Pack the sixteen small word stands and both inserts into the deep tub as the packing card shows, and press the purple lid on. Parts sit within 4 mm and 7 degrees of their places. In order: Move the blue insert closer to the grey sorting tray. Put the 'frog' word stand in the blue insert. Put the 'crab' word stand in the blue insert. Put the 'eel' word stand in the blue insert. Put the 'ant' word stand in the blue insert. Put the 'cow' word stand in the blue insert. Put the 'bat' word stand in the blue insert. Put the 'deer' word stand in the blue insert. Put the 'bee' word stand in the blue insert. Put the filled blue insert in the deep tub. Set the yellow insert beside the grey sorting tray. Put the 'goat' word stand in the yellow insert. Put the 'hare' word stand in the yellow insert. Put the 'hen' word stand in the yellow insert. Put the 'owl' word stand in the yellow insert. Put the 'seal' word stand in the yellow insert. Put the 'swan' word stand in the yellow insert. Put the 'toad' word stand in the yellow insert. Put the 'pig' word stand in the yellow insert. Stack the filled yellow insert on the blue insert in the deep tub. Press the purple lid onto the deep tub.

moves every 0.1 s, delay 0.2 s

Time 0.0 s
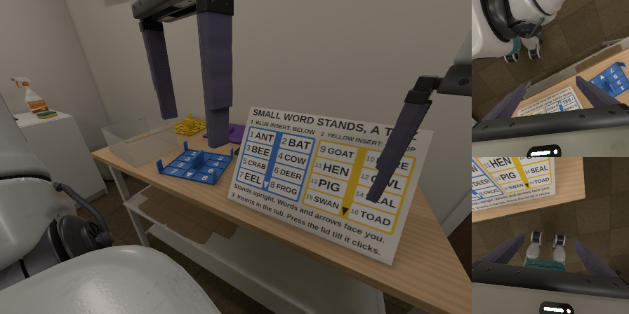C530 R556540280500600500566500425128e590506222 L484523309500600500434500575128e417489307

hold
R500498500 L500498500
R500494500e500494500 L500494500e500494500
R500489500e501488500 L500489500e500488500
R500484500e501483500 L500484500e499483500
R500479500e500480500 L500479500e500480500
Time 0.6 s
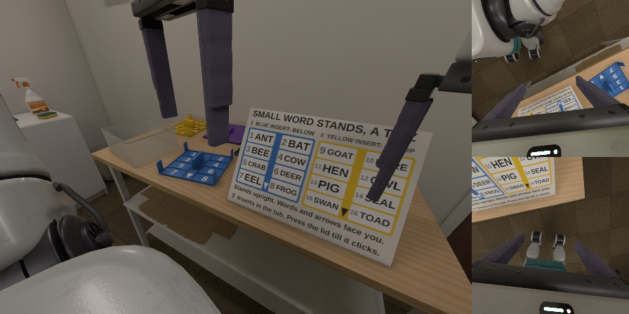C530 R556539280500600500566500425128e590506222 L484523309500600500434500575128e417489307

R500474500e498477500 L500474500e501478499
R500475500e498478500 L500475500e501478499
R500479500e500479500 L500479500e500479500
R500479500e500479500 L500479500e500479500
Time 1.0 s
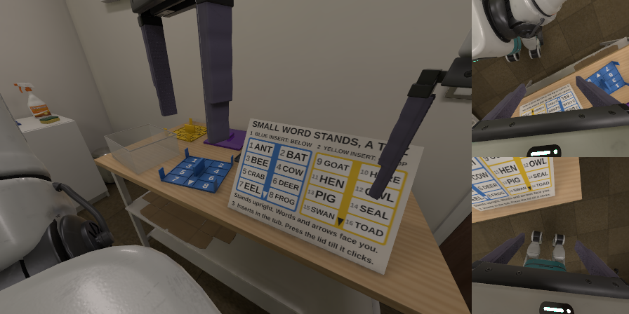C530 R556538280500600500566500425128e589505222 L484521309500600500434500575128e417488306

R500479500e500479500 L500479500e500479500
R499479500e500479500 L500479500e500479500
R500480500e500479500 L500480500e500479500
R500480500e500479500 L500480500e500480500
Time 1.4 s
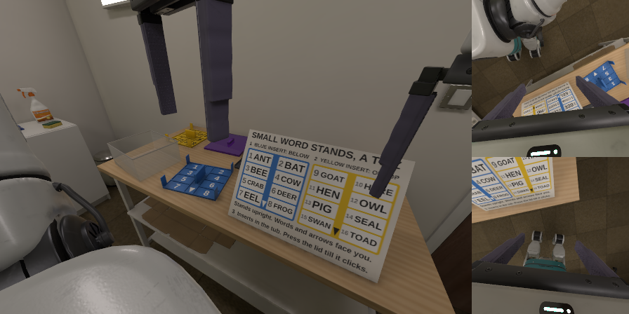C530 R556538280500600500566500425128e589506222 L484521309500600500434500575128e417489306

R500481500e500480500 L500481500e500481500
R500481500e500481500 L500481500e500481500
R500481500e500481500 L500481500e500481500
R500481500e500481500 L500481500e500481500
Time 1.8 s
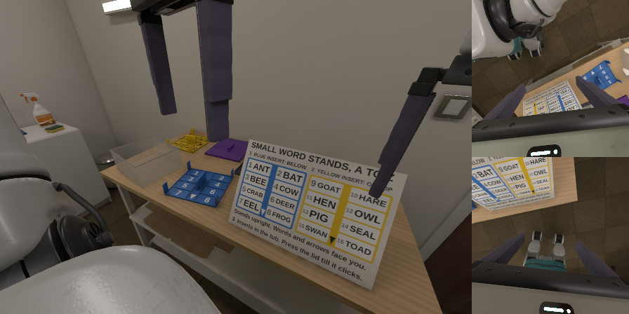C530 R556538280500600500566500425128e589506222 L484521309500600500434500575128e417489306

R500481500e500481500 L500481500e500481500
R500481500e500481500 L500482500e500481500
R500481500e500481500 L500481500e500481500
R500482500e501482500 L500481500e500481501
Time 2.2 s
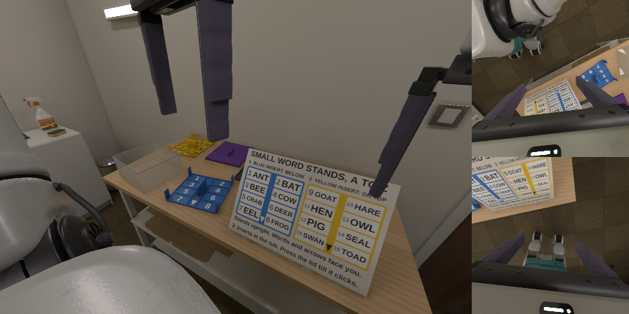C530 R556538280500600500566500425128e589505222 L484521309500600500434500575128e417488306

R500485500e502483500 L500485500e499482502
R500490500e503487500 L500491500e498486502
Re501494500 L500496500
hold
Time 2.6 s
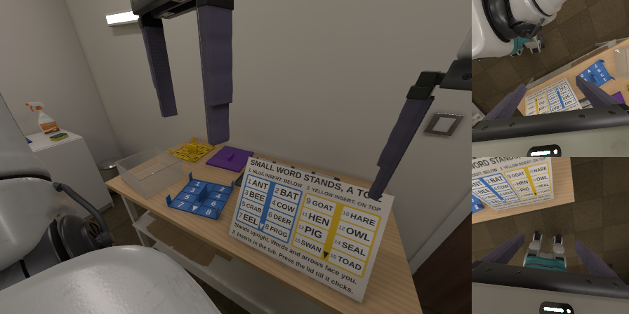C530 R556539280500600500566500425128e590507222 L484523309500600500434500575128e417489307

hold
hold
R500499500
R501499501
R506496507502499498500e497493498
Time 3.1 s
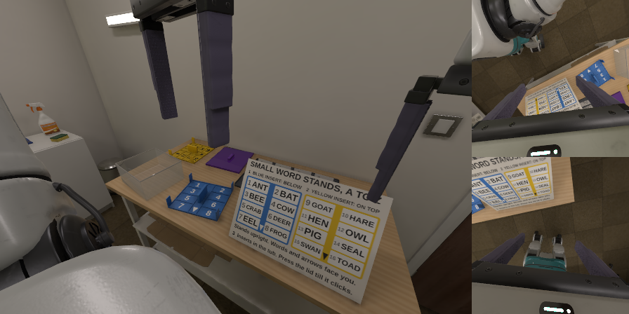C530 R556540280500600500566500425128e590506222 L484523309500600500434500575128e417489307

R513492515504498497500e493486496
R520487524506498495500e488479495
R527484531507497493500e482475495
R530482534508496492500e479476497
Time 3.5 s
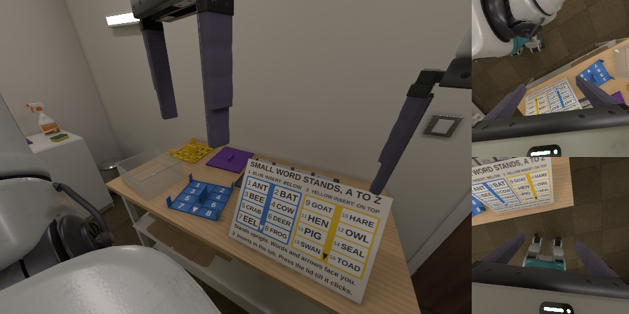C530 R560537284503600504568501426128e587501220 L484523309500600500434500575128e417489307

R531481535509496492500e481485503
R531480536509496491500
R531481536509497491500
R530482535509497491500
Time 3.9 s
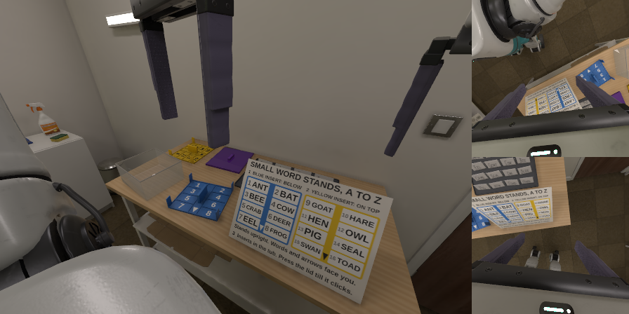C530 R572530297512598514571501430128e580494221 L484523309500600500434500575128e417489307

R528482532508497491500
R522486525506497493500
R514491517505498495500
R507496509
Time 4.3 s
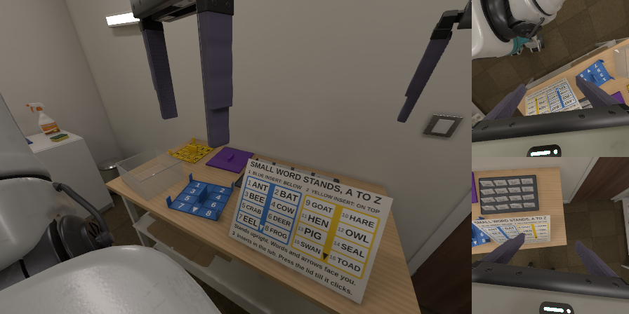C530 R586521313524593528575500434128e570495229 L484523309500600500434500575128e417489307

hold
hold
hold
hold
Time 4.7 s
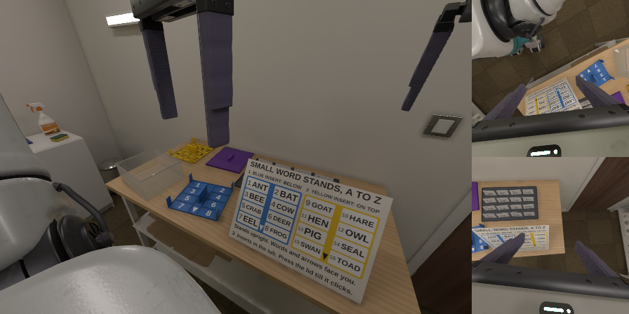C530 R588520317527591531576500435128e570495230 L484523309500600500434500575128e417489307

L500499502500499499500
L499499506500496498500
R500500500 L498498513500491496500
L497498521500486494500
L495498528499481493500e488511502
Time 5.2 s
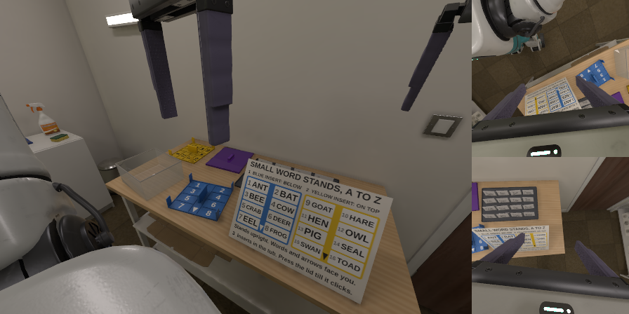C530 R588520317527591531576500435128e570495230 L484523310501600500432501573128e416490307

L492498534498477491500e485514502
L488500541498473490500e483520505
L485504547497469490500e483524507
L481509552495466490500e484527508
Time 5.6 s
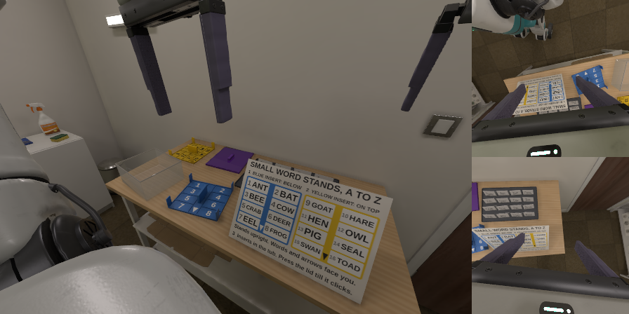C530 R588520317527591531576500435128e570495230 L481522322513599500415511552128e411495309

L478515556493464490500e485530509
L476522558491463491500e487533511
L475530558490461492500e490535513
L476539557488461494500e494536514
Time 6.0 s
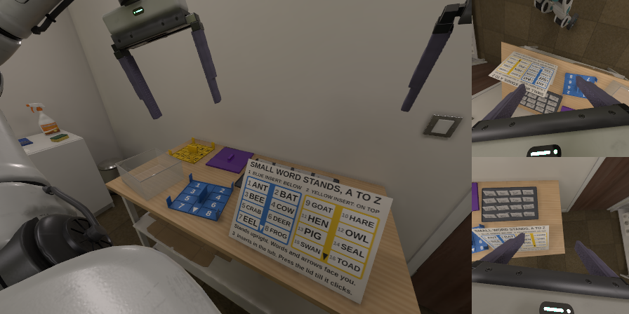C530 R588520317527591531576500435128e570495230 L472527348530595502405530495128e402511314

L478547555487462497500e499535516
L481553551486463499500e503534517
L485558545486464501500e506533517
L490560540487467504500e511532519
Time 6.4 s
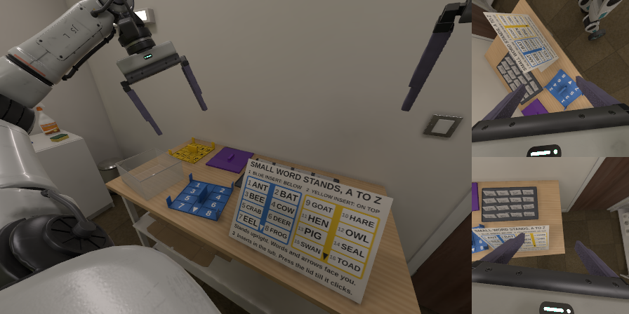C530 R588520317527591531576500435128e570495230 L463542370537593503424532444128e401523319

L495560535488470507500e515528519
L498558529489472509500e518523518
L501553525491474510500e520522517
Re500499500 L503547522494477511500e521517516
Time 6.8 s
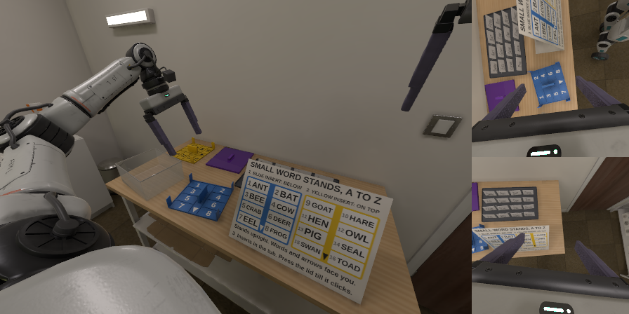C530 R588520317527591531576500435128e570495230 L458568387532595500462513409128e406537327

L503540519496480511500e519512515
L504532517498483511500e519509512
L504527514499485510500e518508510
L503520512501488509500e514504508
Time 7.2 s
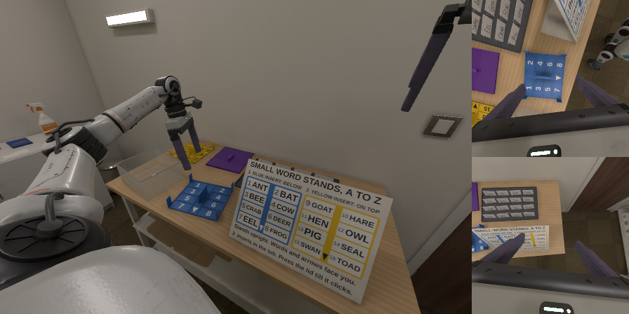C530 R588520317527591531576500435128e570495230 L459589397518598497496498400128e415545335

L502514510501491508500e513503506
L502509508501493506500e511501505
L501506505501495504500
L500503502501498502500
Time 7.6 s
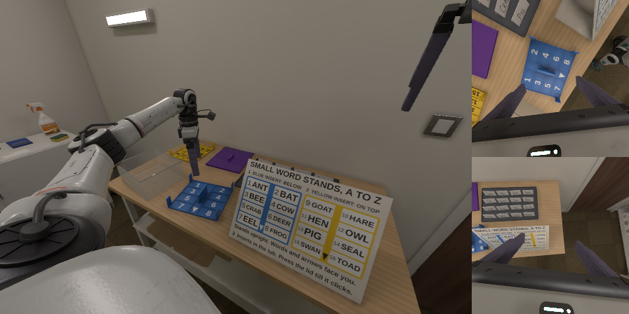C530 R588520317527591531576500435128e570495230 L460599403504600499515498401128e423548339

L500501501
hold
hold
L500507500500492500460
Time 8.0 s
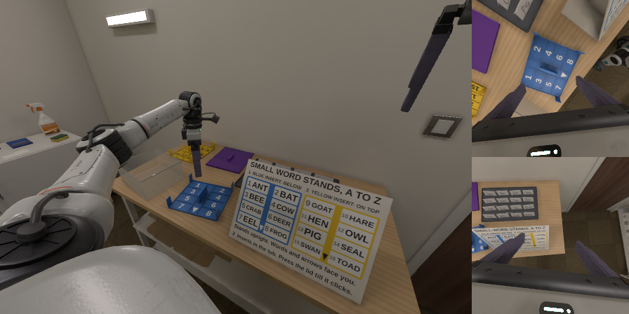C530 R588520317527591531576500435128e570495230 L460601404500600500519500402128e425548340

L500516500500483500460
L500524501500474500460
L500530502501467500460
L500533501501464500460
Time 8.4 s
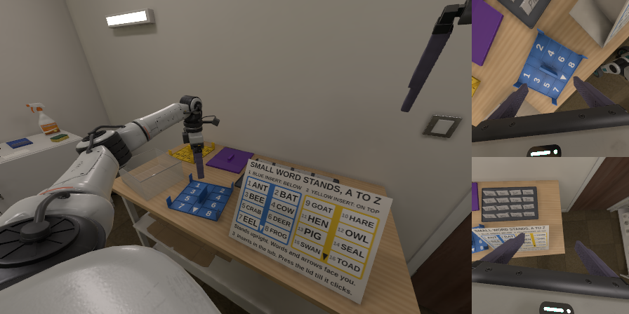C530 R588520317527591531576500435128e570495230 L460606404500600500537500407105e424549340

L500532501500464500460
L501531501500465500460
L501529501501467500460
L500522501501476499480
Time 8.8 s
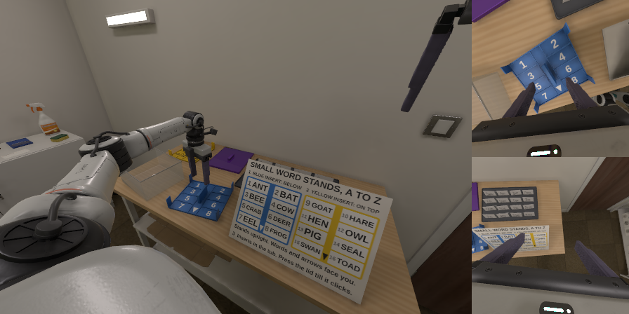C530 R588520317527591531576500435128e570495230 L460622405500600500584500445057e425553339

L499513501501485499500
L500506501500492500500
hold
L500500500
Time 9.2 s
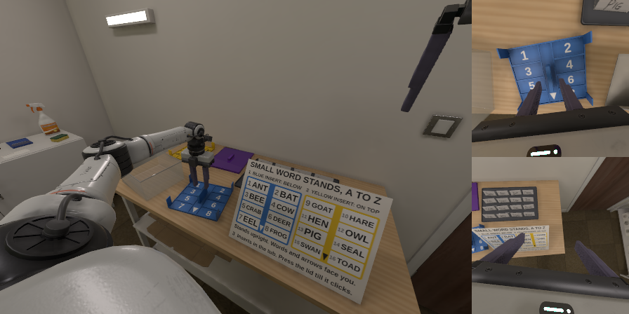C530 R588520317527591531576500435128e570495230 L461629405500600500595500469036e425555339

hold
hold
hold
L500507500
L499514500
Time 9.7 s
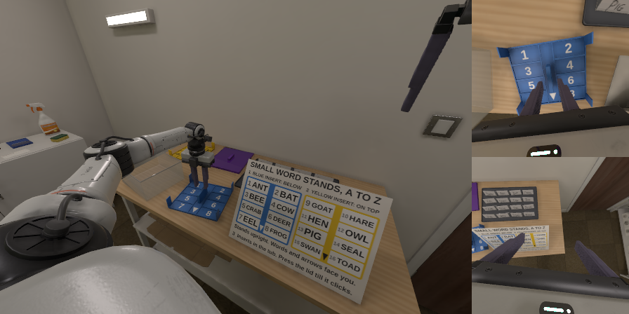C530 R588520317527591531576500435128e570495230 L460629405500600500595500469037e425555339

L499521499
L500524499
L500520499
L500512500
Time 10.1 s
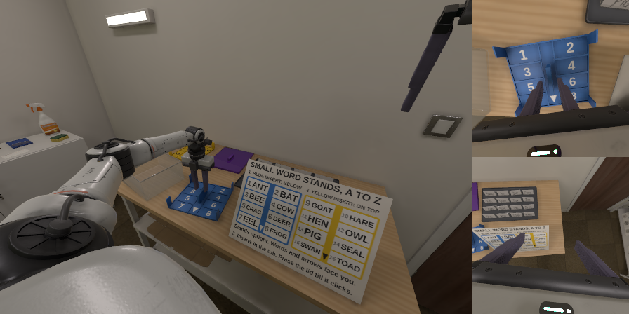C530 R588520317527591531576500435128e570495230 L460634405500600500595500469037e426556339

L500506500
hold
hold
L500500501500500500464
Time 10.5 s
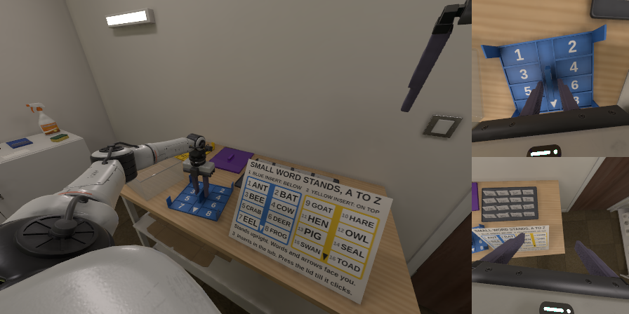C530 R588520317527591531576500435128e570495230 L460640405500600500595500469037e427558339

hold
L500499500
hold
hold
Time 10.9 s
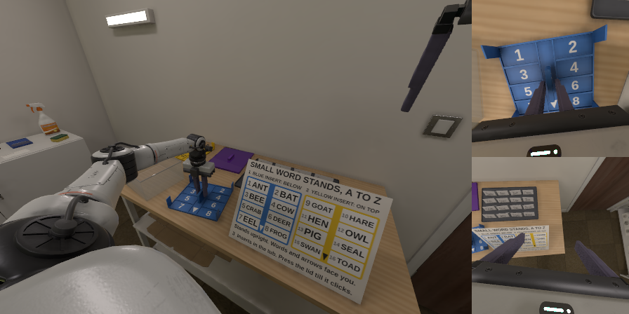C530 R588520317527591531576500435128e570495230 L460641405500600500595500469014e427559339

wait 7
L500491500
L500484500
L501479500500502500500
L503476500500504500500
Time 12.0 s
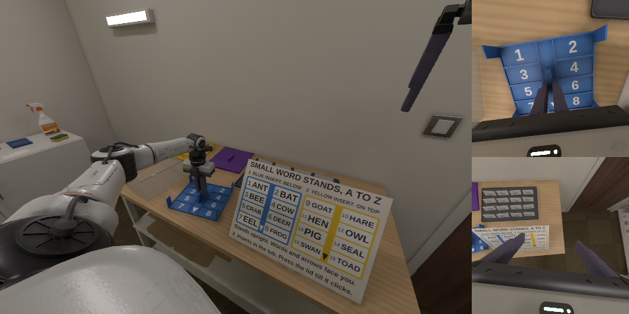C530 R588520317527591531576500435128e570495230 L460639405500600500595500469012e426558339

L507478501500508500500
L511483500500512500500
L513487500500516500500
L514490501500517500500
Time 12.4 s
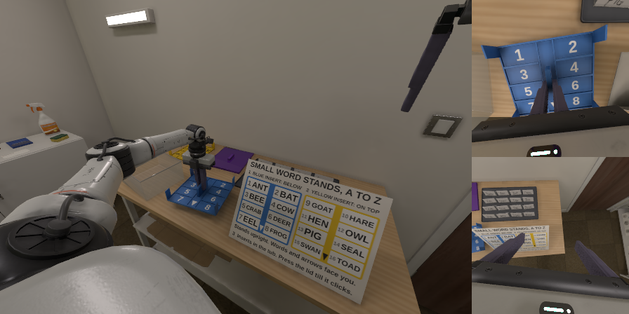C530 R588520317527591531576500435128e570495230 L462629405500600500592500460012e427555340

L514492501500517500500
L514493501500517500500
L512495501500515500500
L510496501500512499500
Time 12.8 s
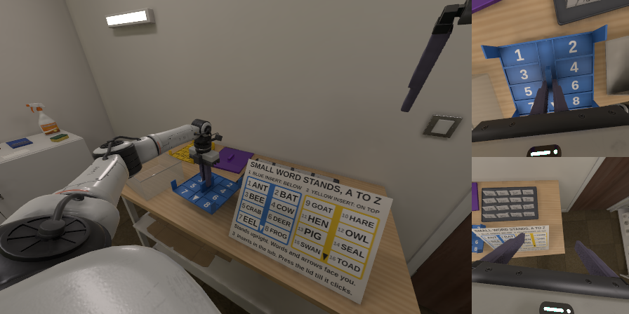C530 R588520317527591531576500435128e570495230 L468626406500600500580500441012e429555341

L507497500500509500500
L504497500500505500500
L502498500500502500500
hold
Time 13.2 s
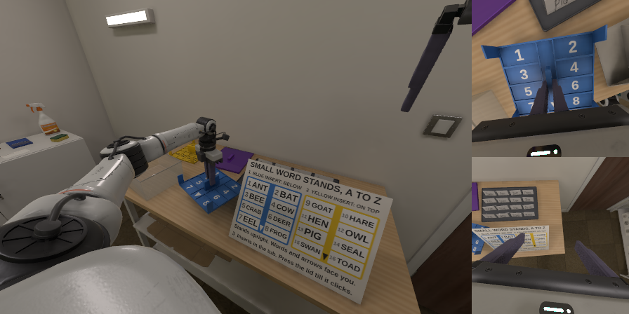C530 R588520317527591531576500435128e570495230 L472624406500600500567500426012e432556342

hold
L500503500
L500508500
L501514499
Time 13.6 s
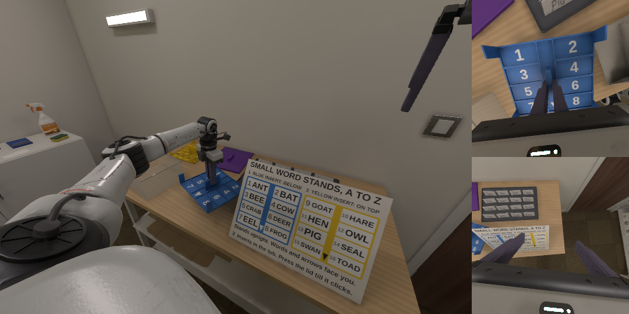C530 R588520317527591531576500435128e570495230 L472624406500600500566500425012e433556342

L501518500
L500520500
L499520500
L500518500
